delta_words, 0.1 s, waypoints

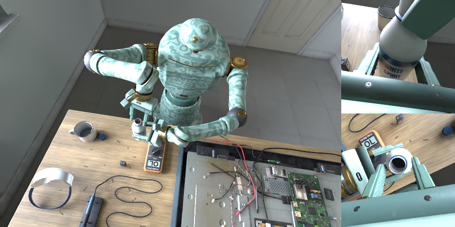R -79 631 338, -15 94 -30, -92 -2 40, 46. L -86 721 335, -88 38 27, 30 1 95, 57. Camera 878, 7 86 51, 100 -8 0

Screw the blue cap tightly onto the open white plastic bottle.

R left 13 up 23 away 1 tipaway 0 L up 1 tipaway 0 close 9
